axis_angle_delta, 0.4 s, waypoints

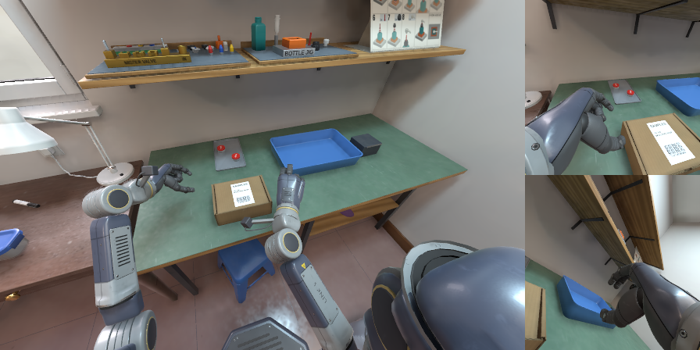R 485 -218 196, 70 -44 -56, 54 -19 82, 49, tips 15 14 124, 24 79 126, 7 79 125, -10 40 66, -22 39 60. L 587 100 188, 19 -66 -73, -98 -8 -18, 36, tips 15 -11 124, 15 -81 125, 6 -43 74, -10 -40 66, -21 -39 60. Base. Head -16 44. Camera 112 -23 625, 69 -20 -70, -28 -96 0

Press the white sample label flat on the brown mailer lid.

done
